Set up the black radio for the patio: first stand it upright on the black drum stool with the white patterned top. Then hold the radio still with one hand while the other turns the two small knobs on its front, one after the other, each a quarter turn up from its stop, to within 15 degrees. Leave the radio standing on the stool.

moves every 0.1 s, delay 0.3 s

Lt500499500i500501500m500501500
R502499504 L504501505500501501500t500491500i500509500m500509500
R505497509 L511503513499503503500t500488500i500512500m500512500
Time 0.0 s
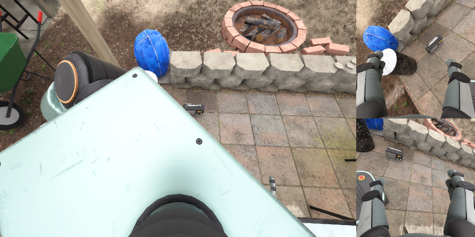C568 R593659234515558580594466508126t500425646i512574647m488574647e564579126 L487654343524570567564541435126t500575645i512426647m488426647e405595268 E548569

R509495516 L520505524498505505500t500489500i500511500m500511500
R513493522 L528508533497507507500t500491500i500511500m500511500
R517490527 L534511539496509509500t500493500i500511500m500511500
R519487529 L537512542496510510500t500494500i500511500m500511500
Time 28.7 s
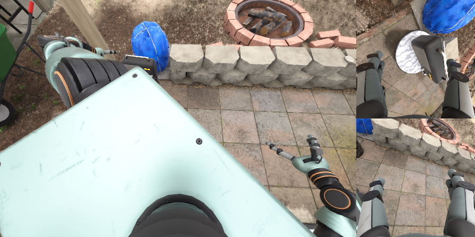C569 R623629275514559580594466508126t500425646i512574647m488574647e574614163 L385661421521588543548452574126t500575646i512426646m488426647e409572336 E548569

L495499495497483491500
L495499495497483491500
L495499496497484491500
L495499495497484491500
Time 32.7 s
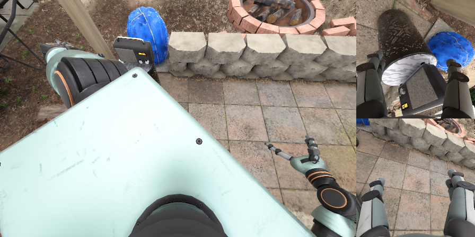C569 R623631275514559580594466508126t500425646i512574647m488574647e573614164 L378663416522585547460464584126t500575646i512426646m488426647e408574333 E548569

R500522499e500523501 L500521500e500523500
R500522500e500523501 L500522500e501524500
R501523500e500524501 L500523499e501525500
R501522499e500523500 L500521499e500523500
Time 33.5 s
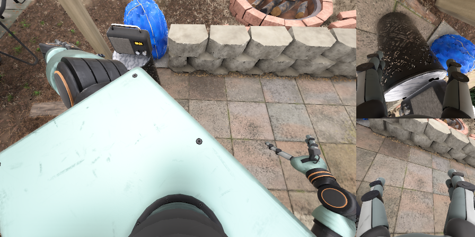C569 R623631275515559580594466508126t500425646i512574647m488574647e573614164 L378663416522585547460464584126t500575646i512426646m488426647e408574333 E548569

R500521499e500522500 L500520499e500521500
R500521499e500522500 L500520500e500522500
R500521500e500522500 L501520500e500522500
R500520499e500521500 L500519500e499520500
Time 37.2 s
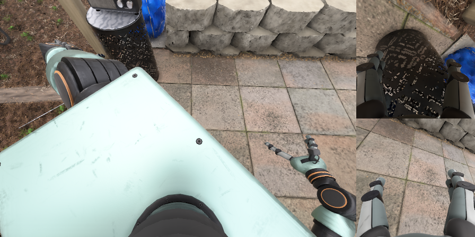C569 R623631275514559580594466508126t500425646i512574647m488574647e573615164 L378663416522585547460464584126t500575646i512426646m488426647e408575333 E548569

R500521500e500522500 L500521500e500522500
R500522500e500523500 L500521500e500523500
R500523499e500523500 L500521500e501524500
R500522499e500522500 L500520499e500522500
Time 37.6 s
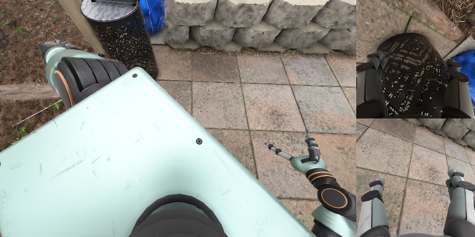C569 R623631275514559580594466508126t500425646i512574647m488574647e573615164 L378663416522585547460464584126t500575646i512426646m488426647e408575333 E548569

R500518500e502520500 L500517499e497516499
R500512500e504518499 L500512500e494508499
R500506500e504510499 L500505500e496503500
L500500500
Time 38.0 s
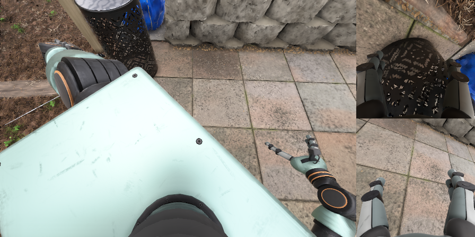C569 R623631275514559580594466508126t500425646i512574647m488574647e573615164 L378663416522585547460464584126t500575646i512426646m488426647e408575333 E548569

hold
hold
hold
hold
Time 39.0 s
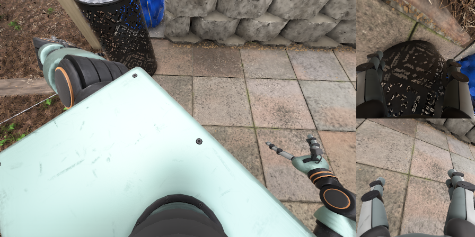C569 R623629275514559580594466508126t500425646i512574647m488574647e574615164 L379661416522585547460464584126t500575646i512426646m488426647e407572333 E548569

L505499503501501500500
L505499503501501499500
L505499502
L505499502
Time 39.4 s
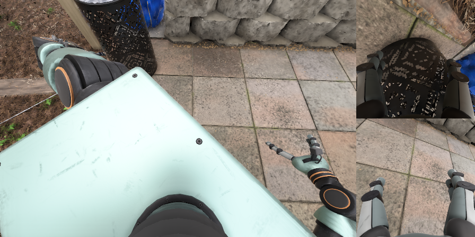C569 R623629275514559580594466508126t500425646i512574647m488574647e574615164 L381661417523585548459464584126t500575646i512426646m488426647e407572333 E548569

L505499503
L504499503501500499500
L505499503
L505499502501501500500
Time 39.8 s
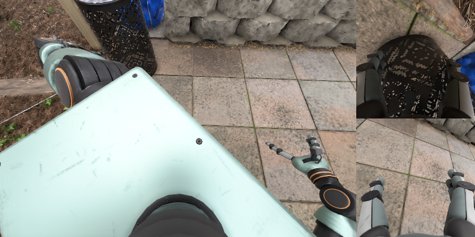C569 R623629275514559580594466508126t500425646i512574647m488574647e574615164 L383661419524584548460463584126t500575646i512426646m488426647e407572334 E548569

L505498502m500501500
L506498503
L506498503500500500500m500503501
L507498504
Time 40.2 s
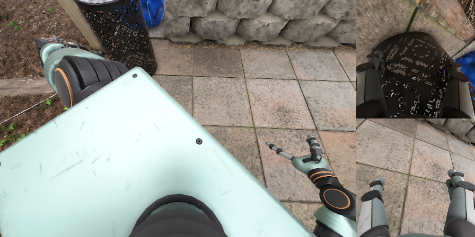C569 R623629275514559580594466508126t500425646i512574647m488574647e574615164 L385662420525584549460463584126t500575646i512426646m488425646e407572334 E548569

L508498504500501499500m500505502
L510498505t500499500m500506502
L513498506m500507503
L514498507t500498500
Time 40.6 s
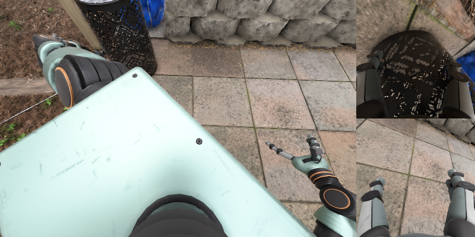C569 R623629275514559580594466508126t500425646i512574647m488574647e574615164 L386661420525584548461463584126t500576646i512426646m488423645e407571334 E548569

L515498507501502499500m500509504
L515498507t500496501m500510504
L515497507m500511504
L514497507501503500500t500494502m500512504
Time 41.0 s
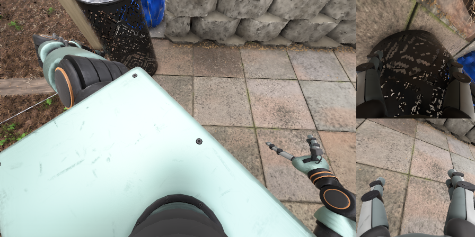C569 R623629275515559580594466508126t500425646i512574647m488574647e574614163 L387662421525584548460463584126t500577644i512426646m488422645e407571334 E548569

L512497505t500494503m500512505
R500499500 L508498503t500494503m500512505
Lm500512505
Lt500493503
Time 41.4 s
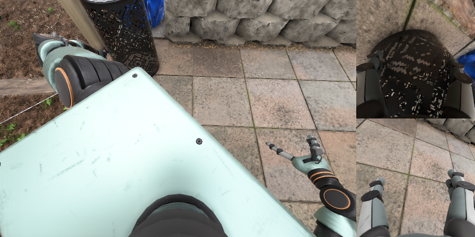C569 R623629275515559580594466508126t500425646i512574647m488574647e574614163 L391662422526584548461464585126t500577644i512426646m488423645e408570335 E548569

Lt500493503m500512504
L503498502t500493503
Lt500493503
L502498501501501500500
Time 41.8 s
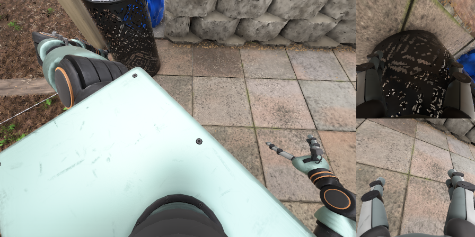C569 R623629275514559580594466508126t500425646i512574647m488574647e574614163 L392661423526584548462464585126t500577645i512426646m488425647e408570335 E548569

hold
Lm500507502
hold
L501499501t500498501m500504501
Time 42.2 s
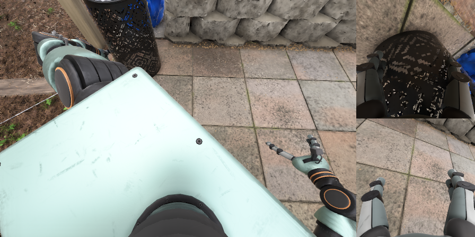C569 R623629275514559580594466508126t500425646i512574647m488574647e574614163 L393661423526584548462463585126t500574646i512426646m488429648e408569335 E548569

Lm500503501
Lt500499500m500502501
Lt500500499m500501500
Lm500499500
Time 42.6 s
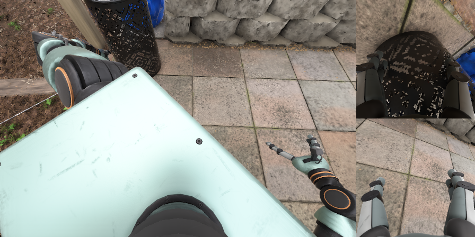C569 R623629275514559580594466508126t500425646i512574647m488574647e574614163 L393661423527584548463463585126t500572647i512426646m488431648e408570335 E548569

Lt500501499
L501499500t500502499m500498499
L504499501t500502500m500497499
L507498502t500502500m500497499
L510498503500501500500m500497499
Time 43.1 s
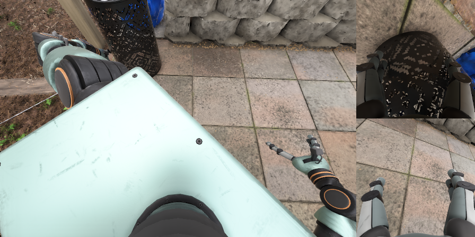C569 R623629275514559580594466508126t500425646i512574647m488574647e574614163 L393661423527584548463463585126t500572646i512426646m488430648e408570335 E548569

L514498504500502500500t500501500
R500499500 L517497505
L522497506500504500500
L527496508t500498501
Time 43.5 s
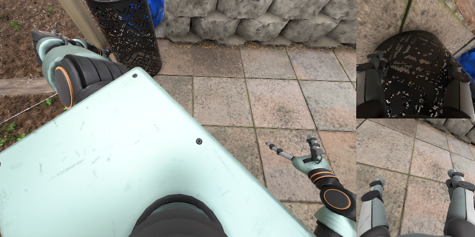C569 R623629275514559580594466508126t500425646i512574647m488574647e574614163 L395662424526584548462463585126t500576645i512426646m488427647e408569336 E548569

L530496509501506500500t500496501
R500500499 L530495508501507500500t500493502
L527495507t500492503m500502501
L524495506501507501500t500490504m500503501
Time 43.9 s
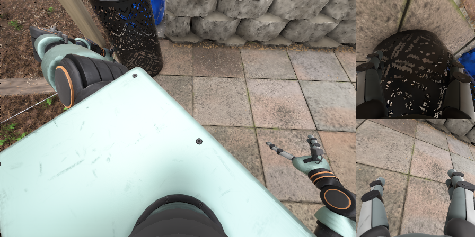C569 R624629275515559580594466508126t500425646i512574647m488574647e575614163 L400662426526584548460464584126t500581643i512426646m488425646e408567336 E548569

L521496505t500489505
L517496503t500488505
L512495503502507502500t500488505m500504501
L502492503504510503500t500488505m500505502
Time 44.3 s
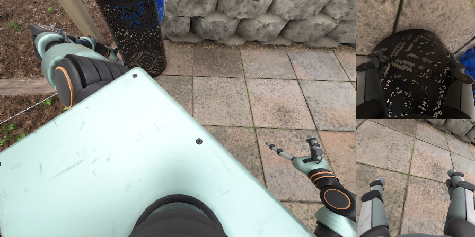C569 R623629275515559580594466508126t500425646i512574647m488574647e574614163 L406662428527584548461464585126t500580643i512426646m488424646e409566338 E548569

L492490504507511504500t500491504
L490487508509511505500m500501500
L490485513510511505500t500498501m500498500
L492484516511512505500t500503499
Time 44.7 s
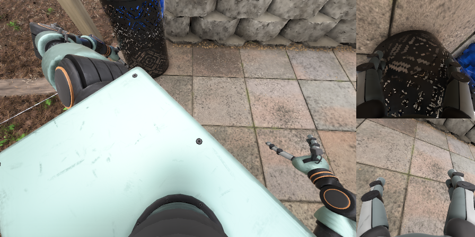C569 R623629275514559580594466508126t500425646i512574647m488574647e574614163 L408660429529583549468460586126t500571647i512426646m488427647e409566338 E548569

L493485515511512505500t500506497
L494485516511511505500t500507497
L498487515510509504500
R501500499 L506488514508508504500
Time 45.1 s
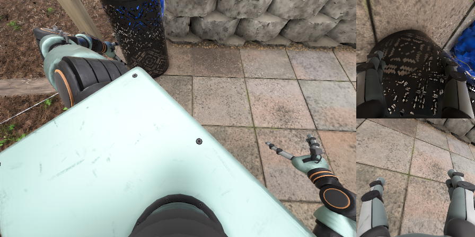C569 R623629275514559580594466509126t500425646i512574647m488574647e574615164 L404655435531577555485446583126t500569648i512426646m488426647e410568338 E548569

L510491511506506503500
L512493508504505502500
R500499499 L514495505t500504498
L519495505501504500500t500505498
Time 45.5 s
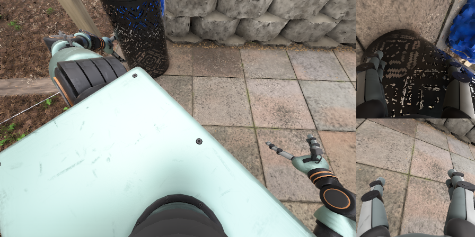C569 R623629275514559580594466508126t500425646i512574647m488574647e574615164 L404650440534572561498436577126t500573646i512426646m488426647e413573339 E548569

L522495505501505500500t500506498
L525495505501507501500t500506498
L526496505501508502500
L527496505501508502500
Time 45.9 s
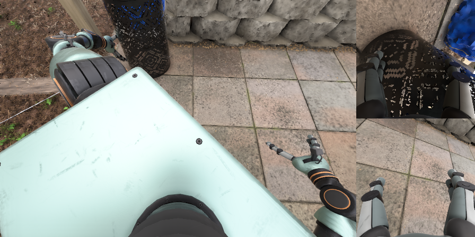C569 R623629275515559580594466508126t500425646i512574647m488574647e574614163 L407650442534571562498435576126t500574646i512426646m488426647e414574340 E548569

L528497504501508501500t500499500
L527496503501509502500t500497501
L527497503501509502500
L528497503502509502500t500495502m500500499
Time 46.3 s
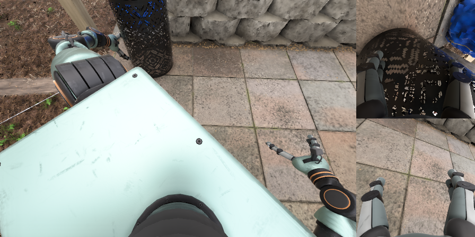C569 R623629275515559580594466508126t500425646i512574647m488574647e574614163 L414649445536571561500435576126t500579644i512426646m488426647e415574341 E548569

L529498503502509502500
L530498502501509502500t500494503
L530497502501510502500t500493503m500501500
L530497502502510502500t500492503
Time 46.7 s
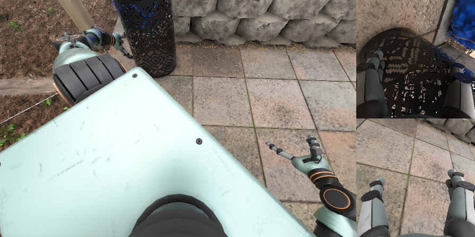C569 R623629275514559580594466508126t500425646i512574647m488574647e574615163 L421649446539571559503435576126t500579643i512426646m488426647e417575342 E548569

L531498502502510502500t500492504
L531498501502510502500t500491504m500502501
L530498500501510502500
L529498500501509502500t500491503
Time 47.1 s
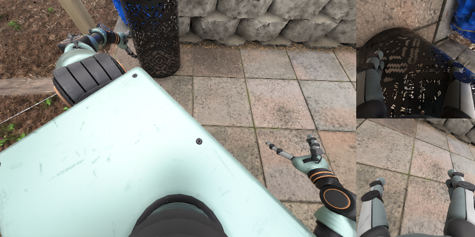C569 R623629275515559580594466508126t500425646i512574647m488574647e574615163 L428649448542570557506435576126t500578644i512426646m488425646e419577343 E548569

L527498499501509503500t500490503
L524499498m500503502
L522499498502508502500t500490504m500504502
L519500497t500490504
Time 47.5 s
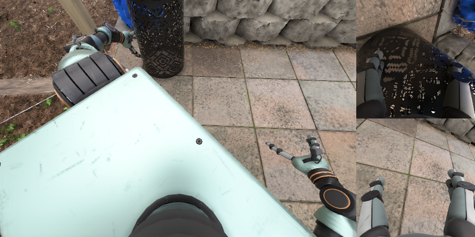C569 R623629275514559580594466508126t500425646i512574647m488574647e574615163 L436649450544570556509435575126t500577645i512426646m488424646e422579344 E548569

L517500497501507502500m500505502
L514500497501507502500t500490504
L511500497m500505502
Lm500505502
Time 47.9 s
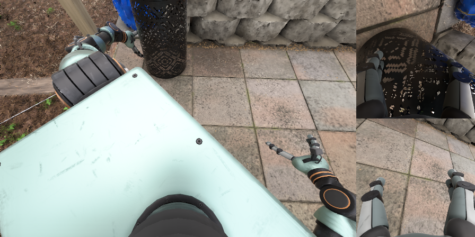C569 R623629275514559580594466508126t500425646i512574647m488574647e574615164 L440649450545570555511434575126t500576645i512426646m488424646e422580344 E548569

L509500496
R500499499 Lt500490503
hold
hold
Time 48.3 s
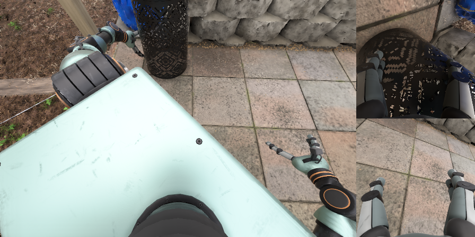C569 R623629275514559580594466508126t500425646i512574647m488574647e574615164 L441649450546570554513434574126t500575646i512426646m488426647e423580345 E548569

Lt500491503
Lt500492503m500501500
L504501497
Lm500498499
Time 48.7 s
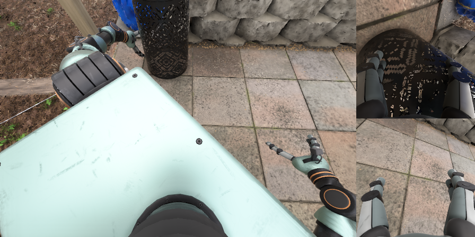C569 R623629275514559580594466508126t500425646i512574647m488574647e574614163 L441648450547570554514434574126t500574646i512426646m488428648e423580345 E548569

Lt500494502m500497499
Lt500496501
Lt500497501
hold
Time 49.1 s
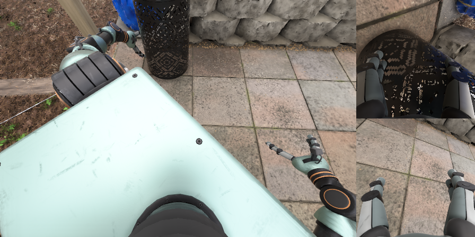C569 R623629275514559580594466508126t500425646i512574647m488574647e574614163 L442649450547570554515434573126t500572647i512426646m488428647e423580344 E548569

Lt500499500
Lt500501500
hold
Lt500502500
Lt500502499
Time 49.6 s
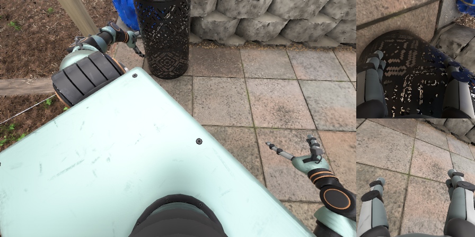C569 R623629275514559580594466508126t500425646i512574647m488574647e574614163 L442649450547570553516434573126t500571647i512426646m488426647e423580344 E548569

L504498500500501500500
L508498501500502500500t500502499
L514498501t500502499
R500500500 L519498501500504500500t500503499
L524498500500505500500
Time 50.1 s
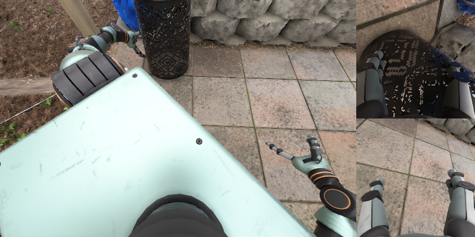C569 R623629275514559580594466508126t500425646i512574647m488574647e574614163 L443649450547571553517434573126t500573646i512426646m488426647e423580344 E548569

L531498500500507501500
L535497499501509501500
L537497498501510501500
L536497498502510501500
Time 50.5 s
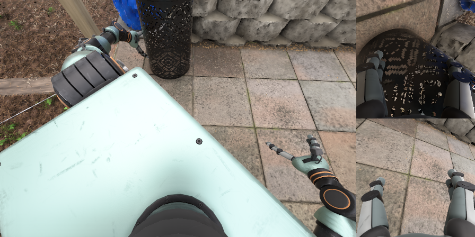C569 R623629275515559580594466508126t500425646i512574647m488574647e574614163 L448650450548571552516435574126t500576645i512426646m488426647e425581345 E548569

L535497497502509501500t500498501
R500499500 L535497496502509501500
R500499500 L534497496502510501500t500497501
L535498496502510501500t500496501m500502500
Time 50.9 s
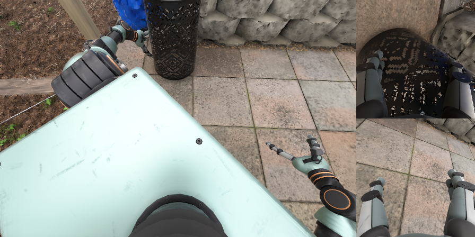C569 R623629275515559580594466508126t500425646i512574647m488574647e574614163 L457650451551571549520435574126t500577645i512426646m488425646e430584347 E548569

L535498495502510501500
L535498495502510501500t500495502
L535498494502510501500m500502501
L535498493502510501500t500494502
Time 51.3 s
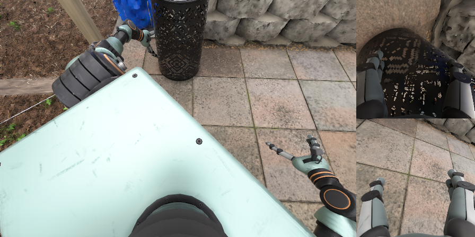C569 R623629275514559580594466508126t500425646i512574647m488574647e574614163 L468650451554571545525435572126t500578644i512426646m488425646e434586348 E548569

L536498493502510501500t500494503m500503502
L536498492502510501500t500493503
L534499492502510502500
L533499491502510501500t500493503m500504502
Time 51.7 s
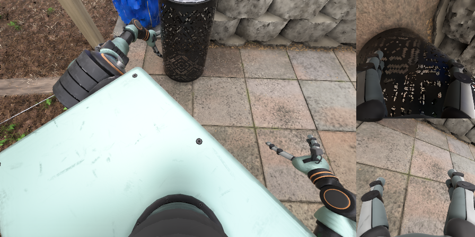C569 R623629275514559580594466508126t500425646i512574647m488574647e574614163 L478650450557571542529435571126t500578644i512426646m488425646e438588349 E548569

L531499491502509501500t500492503
L529499491502509501500
L526499492m500505501
L521500492502507501500t500491503
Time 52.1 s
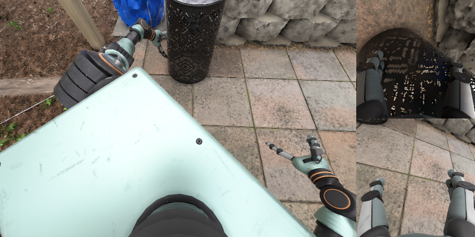C569 R623629275514559580594466508126t500425646i512574647m488574647e574614163 L487649449559571538533435569126t500577644i512426646m488425646e443589350 E548569

L517500492502507501500t500491504
Lm500506502
L511500494
Lt500490504
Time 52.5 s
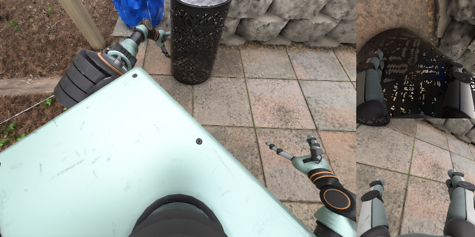C569 R623629275514559580594466508126t500425646i512574647m488574647e574614163 L493649448560571537535435568126t500577645i512426646m488425646e445590350 E548569

Lm500505502
L508500495
Lm500504502
hold
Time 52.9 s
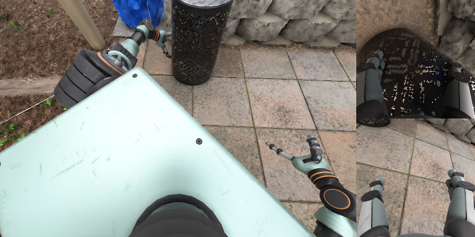C569 R623629275514559580594466508126t500425646i512574647m488574647e574614163 L494649448561570536536435567126t500576646i512426646m488426646e446591350 E548569

hold
Lm500502501
hold
Lt500493502 E500499
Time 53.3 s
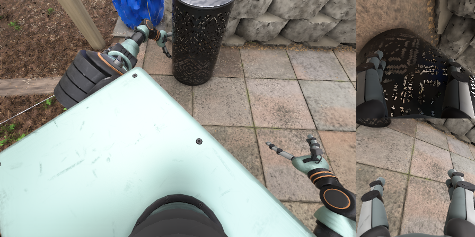C569 R623629275514559580594466508126t500425646i512574647m488574647e574615164 L495649447561570536536434566126t500574646i512426646m488428647e446591350 E548569

Lm500500501 E497486
Lt500495501m500498499 E492459
R500499499 Lt500496501m500497499 E486424
Lt500498500 E480394
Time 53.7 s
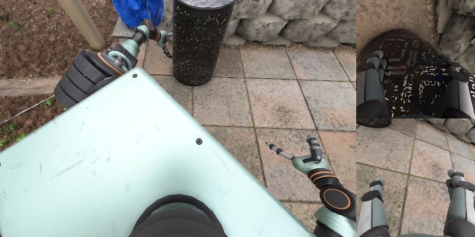C568 R623629275514559580594466508126t500425646i512574647m488574647e574615164 L495649447562570535537434565126t500572647i512426646m488429648e446591350 E548569

Lt500499500 E478379
Lt500501500 E479384
Lt500501500 E483406
R500499500 Lt500502499 E489441
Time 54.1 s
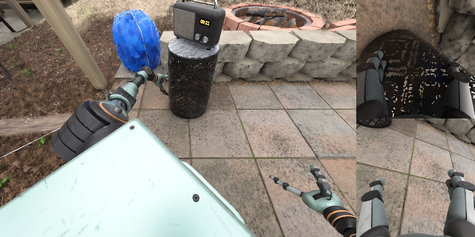C551 R621634277510559580593466514126t500425646i512574647m488574647e578619162 L483654441560571538534434567126t500570647i512426646m488427647e440596341 E544551

Lt500502499
Lt500502499
Lt500503499
hold
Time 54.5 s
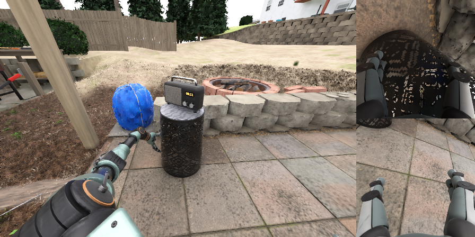C529 R617641281504559581592466520126t500425646i512574647m488574647e583626164 L469661435557571542530435569126t500572646i512426646m488426647e433603333 E540529

Lt500503499
L500499500
Lt500501500
L501499499
L503498499
